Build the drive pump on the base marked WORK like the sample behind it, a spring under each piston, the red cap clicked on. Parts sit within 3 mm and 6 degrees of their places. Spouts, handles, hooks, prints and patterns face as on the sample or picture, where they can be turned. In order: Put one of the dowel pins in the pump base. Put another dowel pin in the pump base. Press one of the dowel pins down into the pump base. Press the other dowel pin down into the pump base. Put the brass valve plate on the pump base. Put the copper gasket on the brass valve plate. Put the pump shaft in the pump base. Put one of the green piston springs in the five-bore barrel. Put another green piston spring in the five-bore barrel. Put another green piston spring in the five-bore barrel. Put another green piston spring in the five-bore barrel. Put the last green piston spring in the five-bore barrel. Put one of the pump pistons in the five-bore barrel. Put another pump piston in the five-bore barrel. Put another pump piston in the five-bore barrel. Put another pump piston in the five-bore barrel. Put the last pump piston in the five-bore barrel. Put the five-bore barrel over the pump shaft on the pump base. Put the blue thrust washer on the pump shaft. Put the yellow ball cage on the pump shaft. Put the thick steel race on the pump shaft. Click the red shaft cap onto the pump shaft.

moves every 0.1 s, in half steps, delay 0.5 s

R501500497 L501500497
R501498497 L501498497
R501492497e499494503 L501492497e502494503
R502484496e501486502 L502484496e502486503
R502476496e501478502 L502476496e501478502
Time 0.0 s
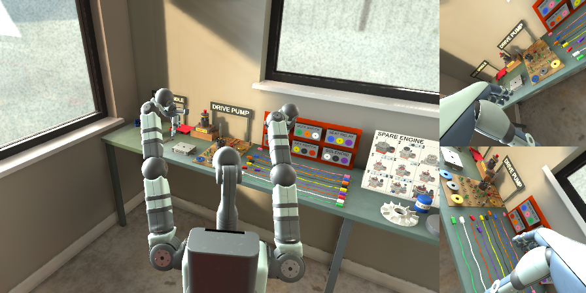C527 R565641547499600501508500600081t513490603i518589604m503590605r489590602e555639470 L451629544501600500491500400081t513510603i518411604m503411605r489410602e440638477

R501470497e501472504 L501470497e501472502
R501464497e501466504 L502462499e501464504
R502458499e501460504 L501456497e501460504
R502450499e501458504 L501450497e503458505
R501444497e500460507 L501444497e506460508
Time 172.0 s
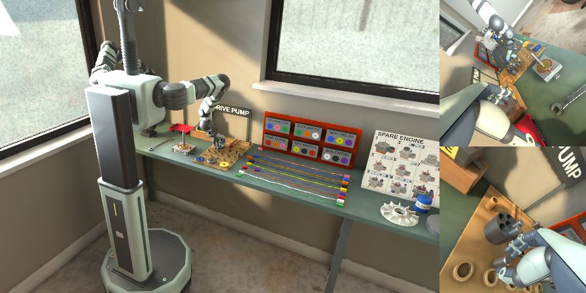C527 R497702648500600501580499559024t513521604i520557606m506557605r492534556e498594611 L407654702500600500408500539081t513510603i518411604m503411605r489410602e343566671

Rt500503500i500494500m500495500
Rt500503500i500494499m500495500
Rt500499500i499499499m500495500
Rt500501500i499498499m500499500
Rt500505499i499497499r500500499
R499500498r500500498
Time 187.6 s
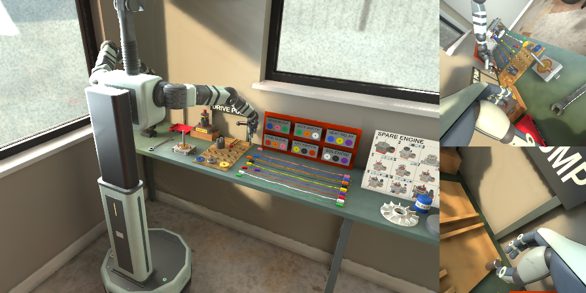C527 R548694671500600501522499597024t512521605i520557606m505558605r492534555e508607599 L407654702500600500408500539081t513510603i518411604m503411605r489410602e343566671

R498522497
R495526496
R496522498
R496518498
R498514497
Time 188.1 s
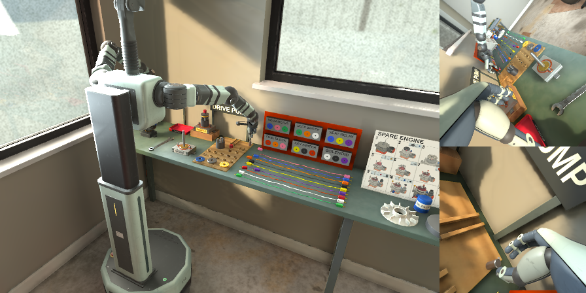C527 R548694671500600501522499597024t512521605i520557606m505558605r492534555e508606599 L407654702500600500408500539081t513510603i518411604m503411605r489410602e343566671

R498504497
hold
hold
hold
Rt500506500i500495500m500496500
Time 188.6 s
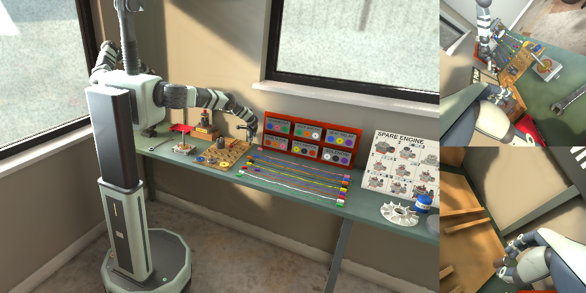C527 R548701671500600501522499598024t512521605i520557606m505558605r492534555e505614599 L407654702500600500408500539081t513510603i518411604m503411605r489410602e343566671

Rt500508500i500494500m500495500
Ri500493500m500495500
Rt500507499i500493499m500494499
Rt500507499i500493499m500494499
Rt501502499i500499499m500495500
Rt501505498i499497499m500500499
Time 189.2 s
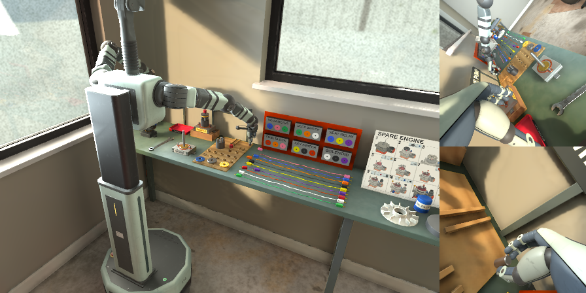C527 R548701671500600501522499597019t512524605i520555606m505556605r492534555e505616599 L407654702500600500408500539081t513510603i518411604m503411605r489410602e343566671

Rt501506498m500500499r500500498
R498484497
R498460497500496500500r500500498
R498432497502490499500r500500498
R496408498500480500500
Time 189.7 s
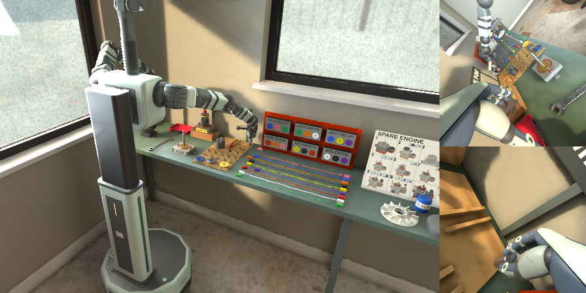C527 R548701671500600501522499597010t512528605i520550606m505549606r492534555e505616599 L407654702500600500408500539081t513510603i518411604m503411605r489410602e343566671

R496396498500472500500
R492394498500466500500
R478400496500464500500
R458414495500464500500
R437440493500464500500e499442488
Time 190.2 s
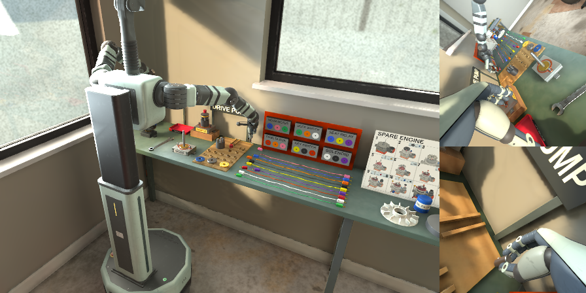C527 R548692671500600501518499598009t512529605i520550606m505551605r492534552e508607599 L407654702500600500408500539081t513510603i518411604m503411605r489410602e343566671

R420470489498464501500
R413498490498464501500
R410518489500464500500
R408532490500464500500
R406536490501462502500
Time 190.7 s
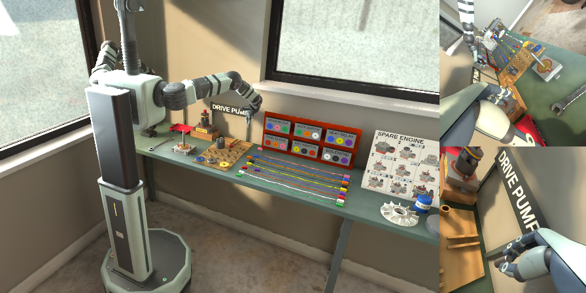C527 R542668670500600501487499599009t512529605i520550606m505551605r492534552e511587595 L407654702500600500408500539081t513510603i518411604m503411605r489410602e343566671

R406540490501464502500
R407542489500466500500
R416546490500472500500
R431548492500478500500
R454550493500484500500
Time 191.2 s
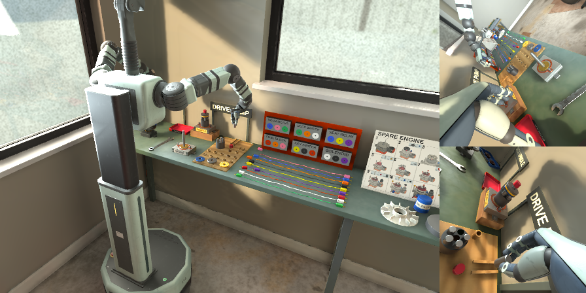C527 R519671668500600501456499590009t512529605i520550606m505551605r492534552e509579596 L407654702500600500408500539081t513510603i518411604m503411605r489410602e343566671

R476544497
R493532497
R498514497
hold
R499498498
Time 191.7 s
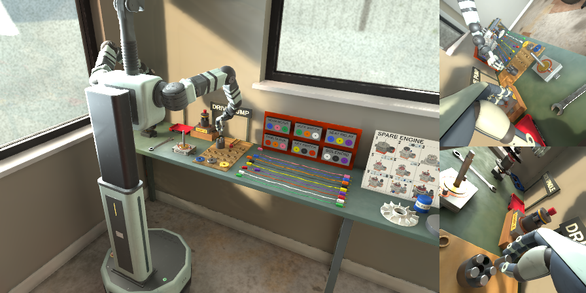C527 R498683667500600501435499576009t512529605i520550606m505551605r492534552e504583603 L407654702500600500408500539081t513510603i518411604m503411605r489410602e343566671

hold
hold
hold
hold
R501498497
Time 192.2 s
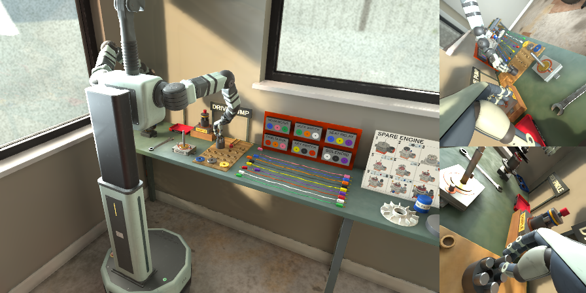C527 R496689666500600501433499574009t512529605i520550606m505551605r492534552e503588605 L407654702500600500408500539081t513510603i518411604m503411605r489410602e343566671

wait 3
R501502497501500504500
R503506498503500508500
R502508496
R501506497
R499506498
R499508498
R499512498
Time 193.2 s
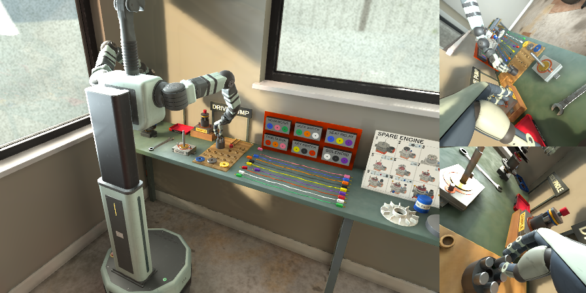C527 R497689667499600501433498574009t512529605i520550606m505551605r492534552e503589605 L407654702500600500408500539081t513510603i518411604m503411605r489410602e343566671

R498516497
R499512496
R501504497
hold
hold
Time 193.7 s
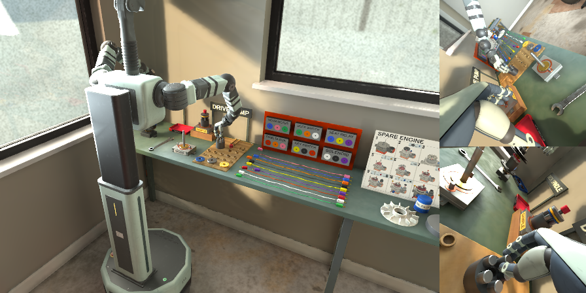C527 R497691667496600502433496574009t512529605i520550606m505551605r492534552e504592605 L407654702500600500408500539081t513510603i518411604m503411605r489410602e343566671

Rt500504499i500497499
Rt500501500i500499500
Rt500499500i500501500m500501500
hold
Rt500499500i500501500m500501500
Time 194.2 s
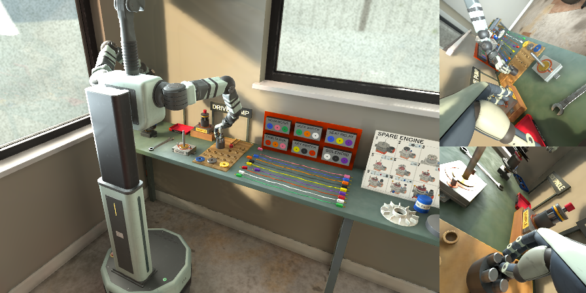C527 R497694666496600502433496574009t512529605i520550606m505551605r492534552e504595605 L407654702500600500408500539081t513510603i518411604m503411605r489410602e343566671

Rt500499500i500501500m500502500
Rt500497500i500503500m500503500
Rt501494500i500506500m500506500r500500501
Rr500500502
Ri500503499m500502500r500500503
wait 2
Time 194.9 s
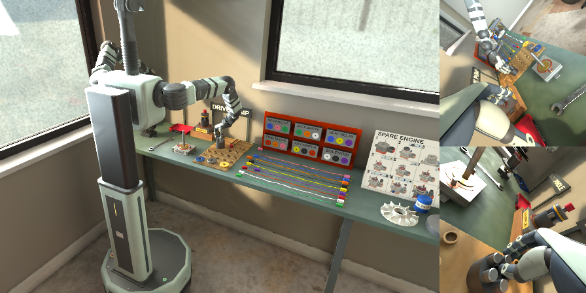C527 R497694666496600502433496574013t512527605i520552606m506553605r492534552e504595605 L407654702500600500408500539081t513510603i518411604m503411605r489410602e343566671

R499494498
R499478498
R501462497
R501468497
hold
hold
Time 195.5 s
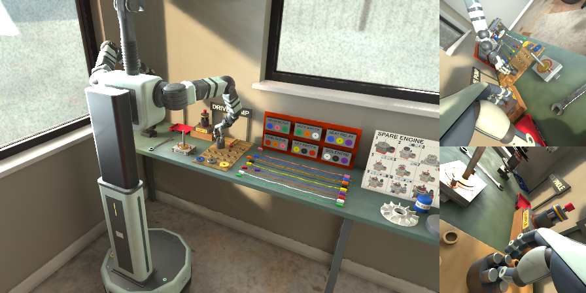C527 R497694666496600502433496574023t513521605i520557605m506557605r492534555e504595605 L407654702500600500408500539081t513510603i518411604m503411605r489410602e343566671

hold
hold
R504490495497506507500i500501500m500501500
R509484492492512513500t500495499i500504500m500505500
R510486490486518519500t500492499i500508500m500508500
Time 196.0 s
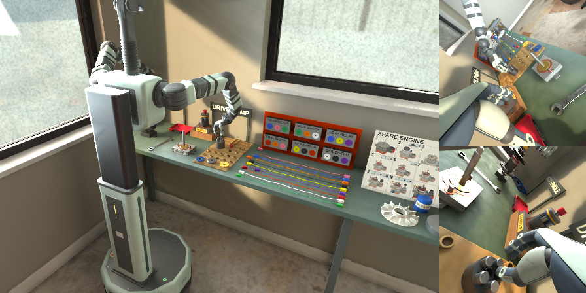C527 R497688666496600502433496574023t513521605i520558605m506557605r492534555e504590604 L407654702500600500408500539081t513510603i518411604m503411605r489410602e343566671

R505494494483520524500t500489500i500510500m500510500
R507498495481522525500t500489500i500511500m500511500
R505500497481522525500t500489500i500511500m500511500
R505500497483522524500t500489500i500511500m500511500
R505500497483520524500
